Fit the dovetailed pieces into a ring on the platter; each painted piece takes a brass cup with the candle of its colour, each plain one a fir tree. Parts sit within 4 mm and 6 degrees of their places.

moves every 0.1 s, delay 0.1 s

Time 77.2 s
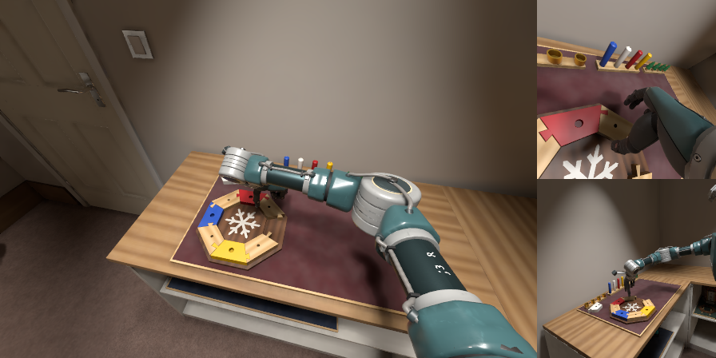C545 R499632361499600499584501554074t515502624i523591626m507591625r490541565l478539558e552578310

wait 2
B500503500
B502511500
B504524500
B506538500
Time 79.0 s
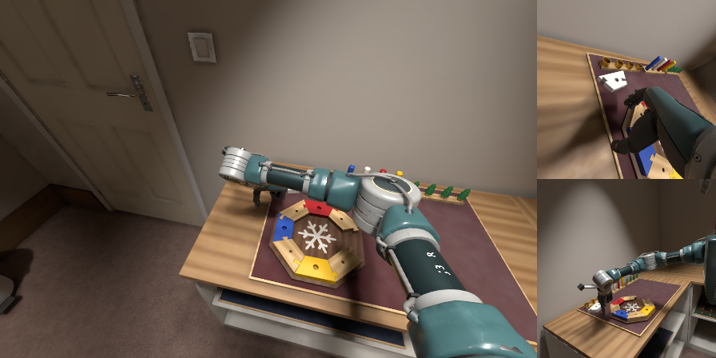C545 R499632361499600499584501554074t515502624i523591626m507591625r490541566l479539559e553578310

hold
hold
hold
R500496500500498500500 B500500500
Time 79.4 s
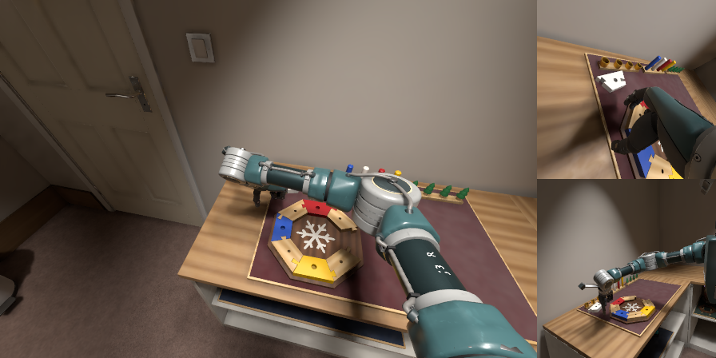C545 R499632361499600499584501554074t515502624i523591626m507591625r490541566l479539559e552578310

R503493502499496500500
R508493506497489500500
R512497510495482499500
R517499514493475499500
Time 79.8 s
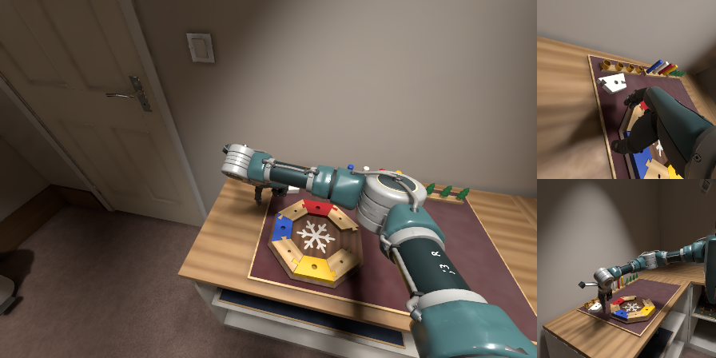C545 R500630363499600497580503560074t515502624i523591626m507591625r490541566l479539559e555576310

R519500517492470498500
R521499519492467497500e523489496
R520499519492467496500e520488496
R519499517493468496500e517491496
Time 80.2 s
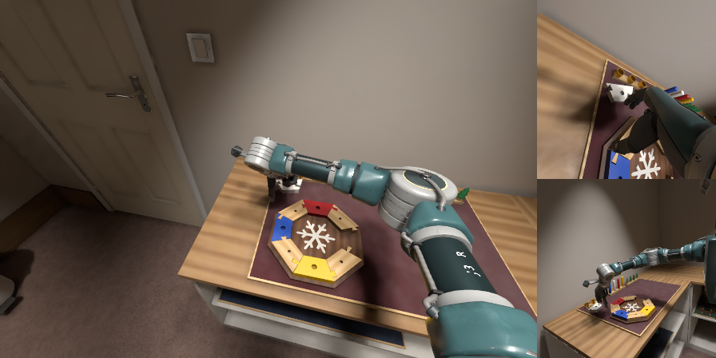C545 R507630368504599488555508583074t515502624i523591626m507591625r490541566l479539559e564572308

R518500516494470495500e512494497
R516505513495474495500
R512509510496479496500
R508512506498486497500
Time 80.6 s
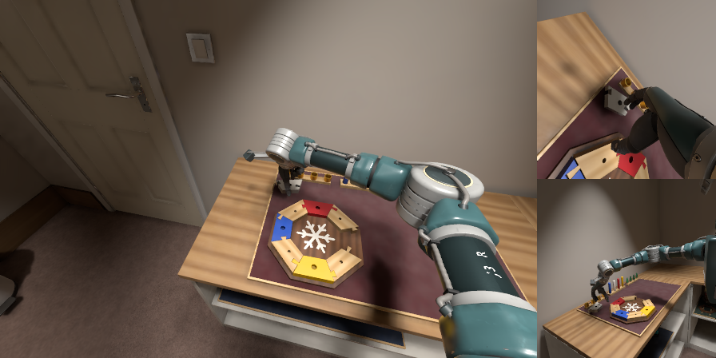C545 R517631377519597483510516598074t515502624i523591626m507591625r490541566l479539559e570569307

R505511503499491498500
R502508501
R500505500
hold
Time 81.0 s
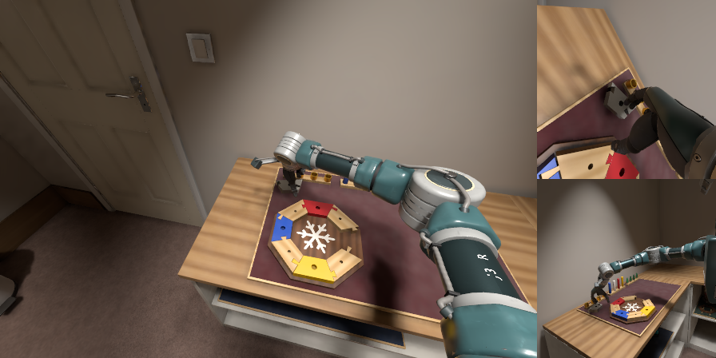C545 R520635379524596484495518598074t515502624i523591626m507591625r490541566l479539559e571571306

hold
hold
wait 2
R500503500
R500506500
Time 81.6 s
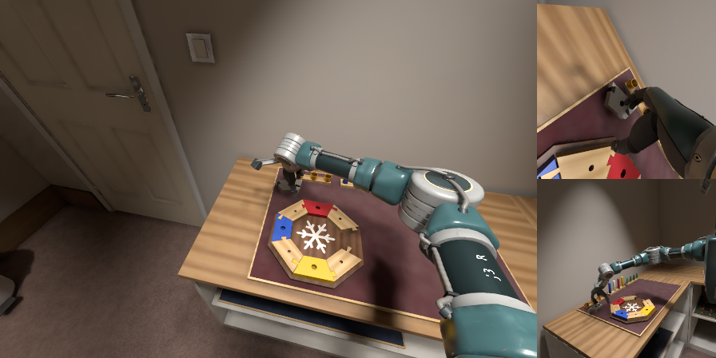C545 R520636379524596484495518598074t515502624i523591626m507591625r490540566l479539559e571572306

R500508500
R499506500
R499504499
R499502498
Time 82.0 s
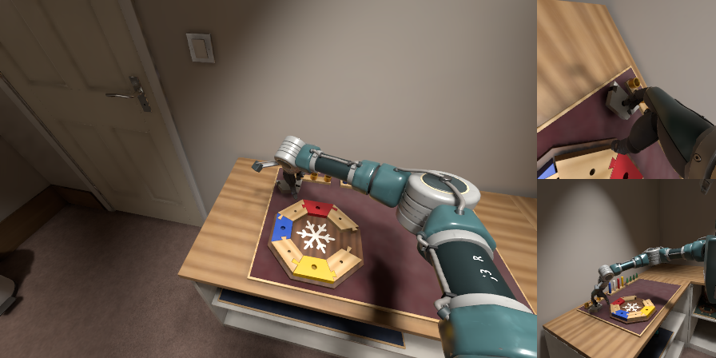C545 R520639379524596484496518598074t515502624i523591626m507591625r490541566l479539559e570573306

R500501495
R500500492
R500499489
R499499489
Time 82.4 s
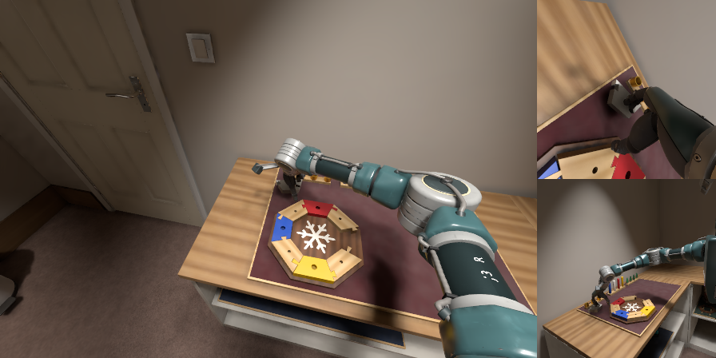C545 R520640378524596484496518598074t515502624i523591626m507591625r490541566l479539559e571573305

R499496493
R499494497
R499495502501500502500
R498500507503500504500
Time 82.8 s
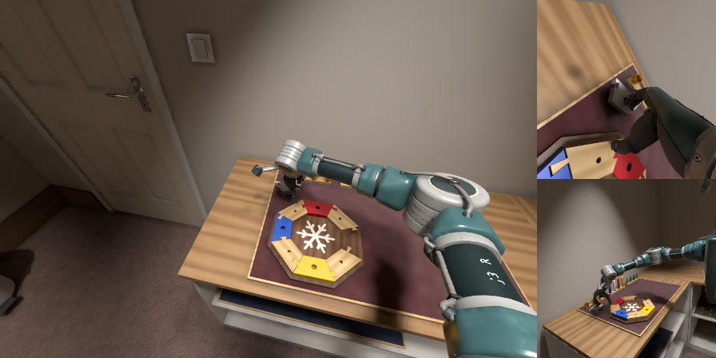C545 R520638375524596484496517598074t515502624i523592626m507591625r490540566l479539559e573573305

R498502514506500509500e504503498
R497500520508501513500
R498499521509502514500
R498500518508501512500
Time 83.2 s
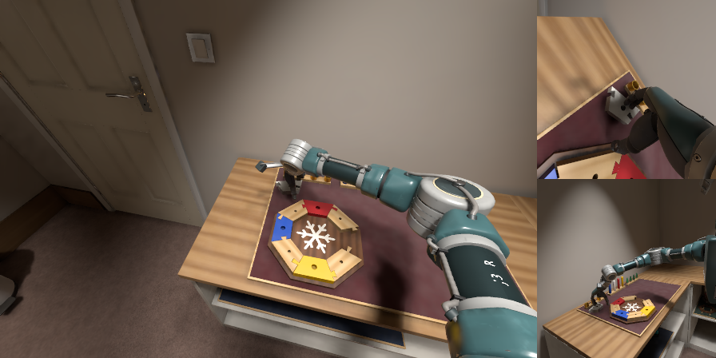C545 R519638381512599491494510599074t515502624i523591626m507591625r490540566l479539559e575574304

R498500511506500508500
R498500505
R498500501501501501500
hold
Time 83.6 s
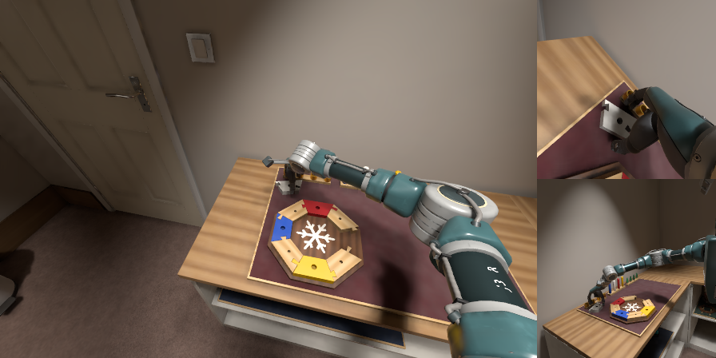C545 R518639387500600499495501600074t515502624i523591626m507591625r490540566l479539559e577577302

R499500499501500500500
hold
R500499499500500500500
hold
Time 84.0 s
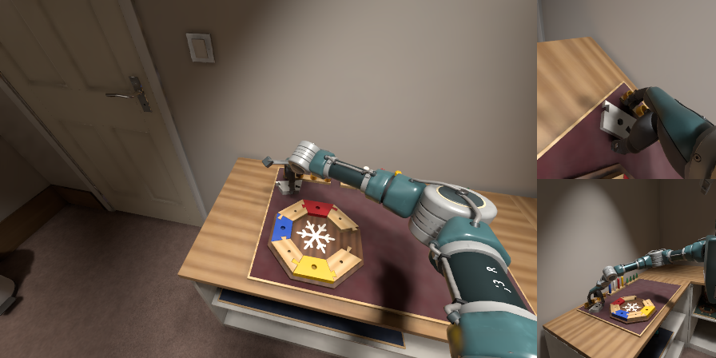C545 R518639387499600500495500600074t515502624i523591626m507591625r490540566l479539559e577577302

hold
R499504499500499500500t500503500i500498500m500497500
R499509500500498500500t500505500i500496500m500495500
R499512500500498500500t500505500
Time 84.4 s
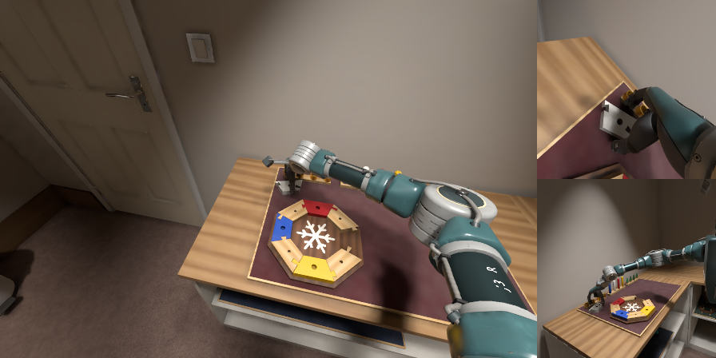C545 R518639387499600500495500600074t515502624i523591626m507591625r490540566l479539559e577577302

R499511501500498500500t500505500i500496500m500495500
R500508500t500505500i500496500m500495500
R499505499i500496500m500495500
R499502499t500504500i500496500m500495500
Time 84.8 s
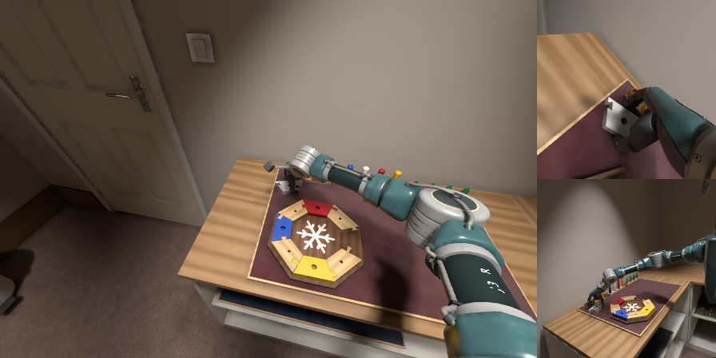C545 R518644388499600499492501600061t515509624i523586626m506584625r490540566l479539559e576580302

R499501499t500504500i500496500m500495500
Rt500504500i500496500m500499500
Rt500504500i500495500m500501500
Rt500499500i500495500
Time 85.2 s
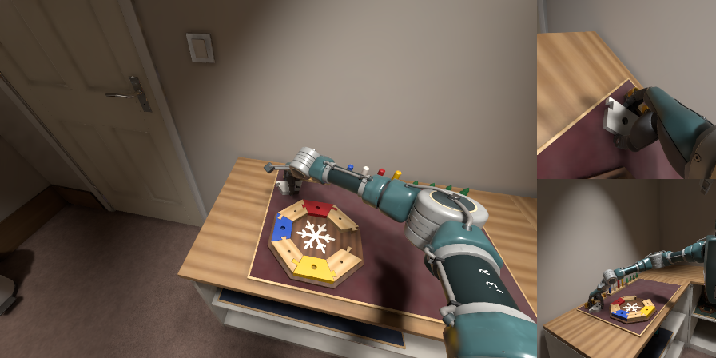C545 R518645388499600499492501600053t515513624i523581626m506580626r490540566l479539559e575580302

Rt500501500i501500500m500499500
Rt501513498i500494499m500493498r500500499l500500499
Rt502527495i499489498m499486497r500500497l500500497
Rt503535491i498483497m499483495l501500497
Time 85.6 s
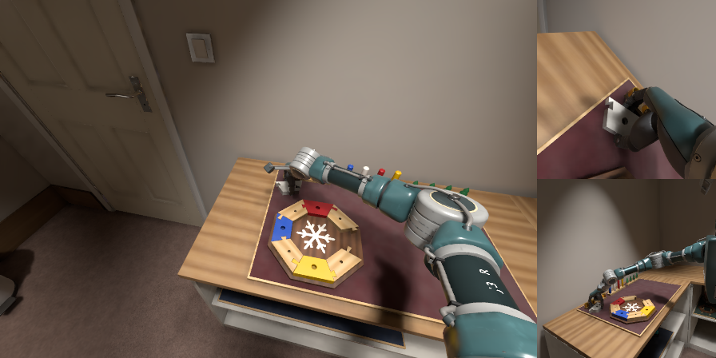C545 R518645388499600499492501600051t515513624i524579626m507580625r490540566l479539559e575580302

Rr500500497
R499498499t502535491i499482497m500482496r500500497l501501498
R500491498500501500500l501501498
R502482495500504500500m500482495r500500497l500500498
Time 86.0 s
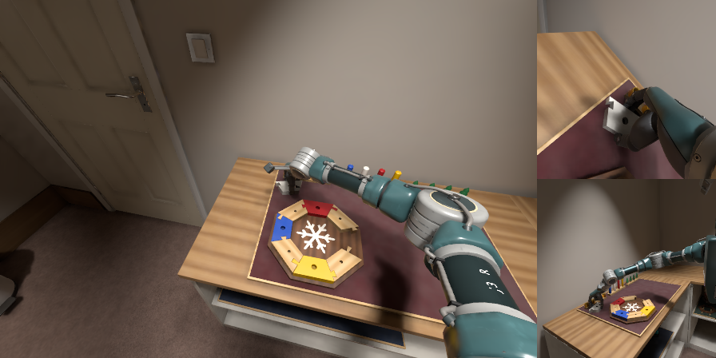C545 R518645388499600499492501600048t515515624i524578625m506578625r490540561l479540555e575580302

R508471487500511500500t503535490r500501497l500500498e513486497
R514465477500520500500e518483495
R520468468500528500500r500501497l500501498e520487492
R525478462500534500500e518492491
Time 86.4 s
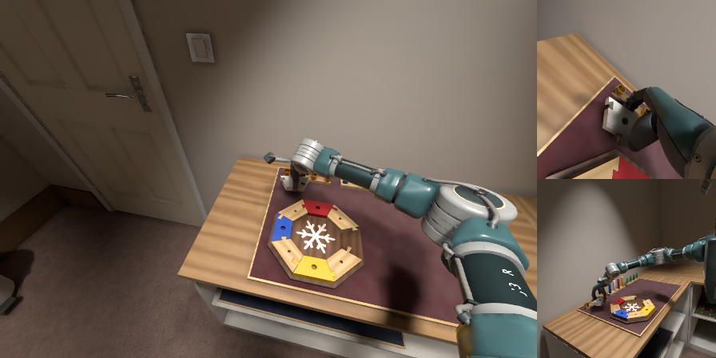C545 R523632381498600500513501599048t515515624i524578625m507578625r490541558l479540553e581575300

R528489459500537499500
R528496458499537499500r500501499l500501499
R527500458499537500500
R527500458499538500500
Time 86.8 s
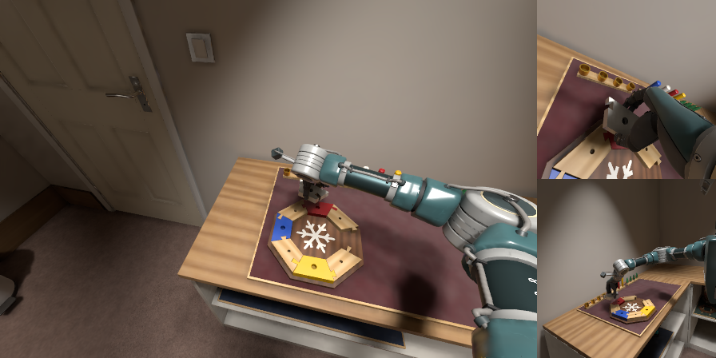C545 R534628365498600500561501579048t515515624i524578625m507578625r490542557l478541551e588574296

R528500458499538499500e509504492
R528500458499538499500e511494493
R528500458499538499500e512486494
R527501458499537500500e513482493
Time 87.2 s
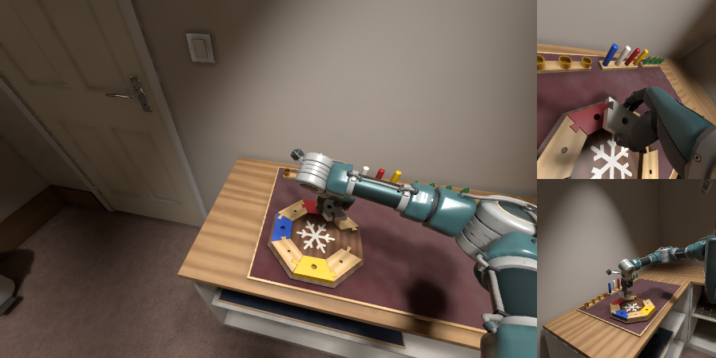C545 R545629350498600501590502543048t515515624i524578625m507578625r490542556l478542551e592575293

R525503461499534500500e512481493
R523505466499530500500e512482492
R517510474499524500500e509485494
R511513481499517500500e506490496
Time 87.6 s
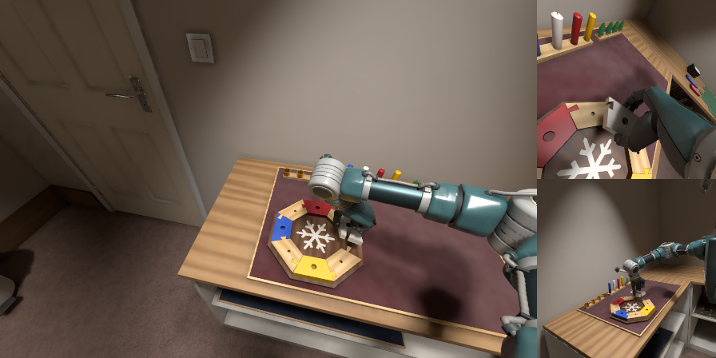C545 R556630335498600501600502495048t515515624i524578625m507578625r490542556l478542551e598568290

R506512489499510500500e501497499
R502508495499504500500e499497501
R500505497e498496502
Re498495502
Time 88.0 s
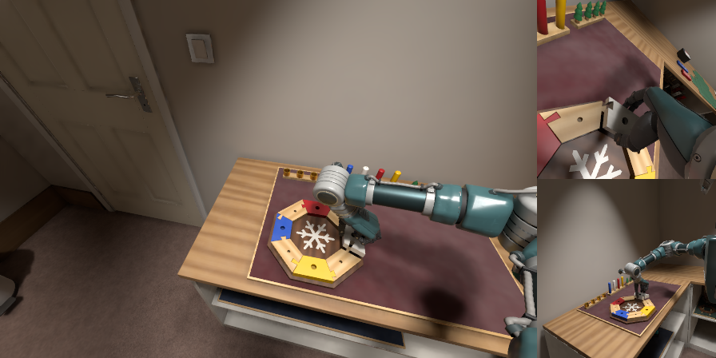C545 R559635329498600501598502478048t515515624i524578625m507578625r490542556l478542551e599565289

hold
hold
hold
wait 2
R499502501499501500500t504535491i498482497r499501499
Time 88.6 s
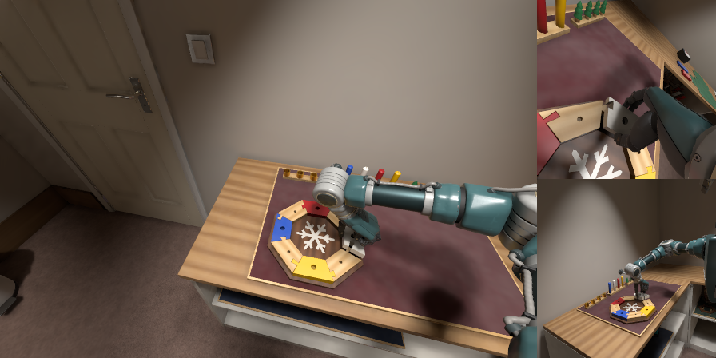C545 R559636329498600500598502478048t515515624i524578625m507578625r490542556l478542551e598564289

R499504502
R498505501
R499504499
R500503499
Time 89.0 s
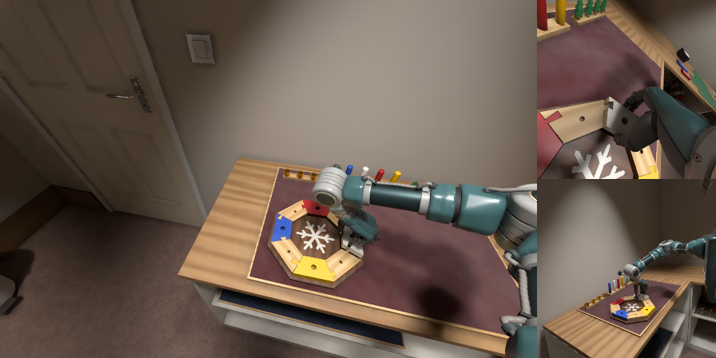C545 R559638330498600499597502478048t516515624i524578626m507578625r489543556l478542551e598565290

R501501499
R501501499
R501501499
R500501499
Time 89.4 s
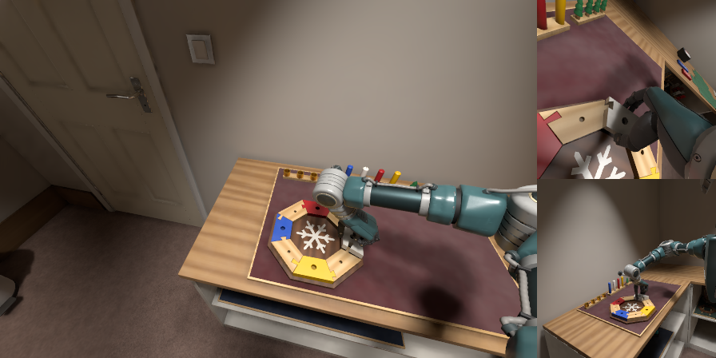C545 R560639330498600499597502478048t516515624i524578626m507578625r489543556l478542551e598565290

R499501499
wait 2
R498500499503500499500
R497498499505500499500
R497499499504500499500
R498500499
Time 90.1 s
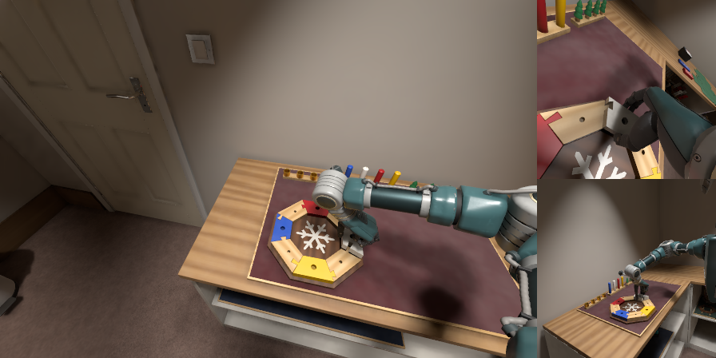C545 R559638330499600502597502478048t516515624i524578626m507578625r489543556l478542551e598565289

R500501498
hold
R501501497
R501501497
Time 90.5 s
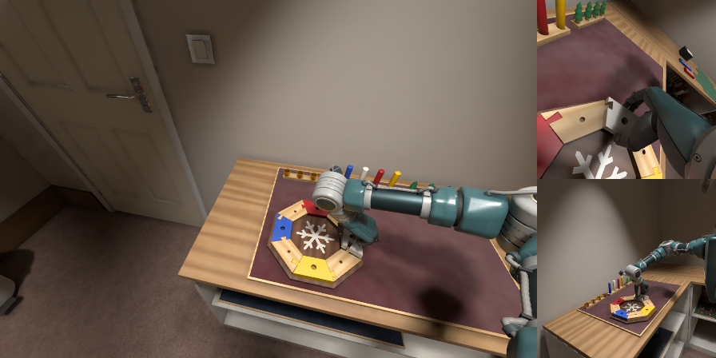C545 R559639330499600504597502478048t517515624i524578626m507578625r489543556l478542551e598565289

R500501498
R499502500t501536490m499484496
hold
hold
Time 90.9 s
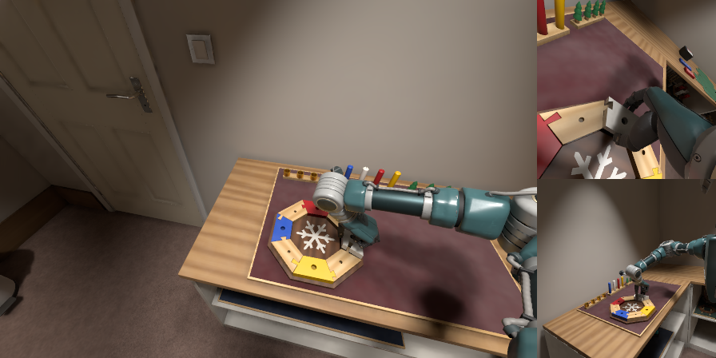C545 R560639330499600505597502478048t517515624i524578626m507578625r489543556l478542551e599565289

hold
R498499500
R498498500
R498499501501499499500
R499500500
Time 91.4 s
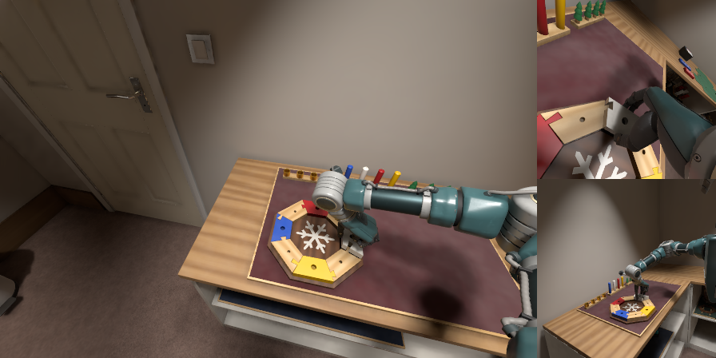C545 R559638330499600504597502478048t515515624i523578626m506578625r489543556l478542551e598565289

R500500498
R501501498
R501501498
R501501498
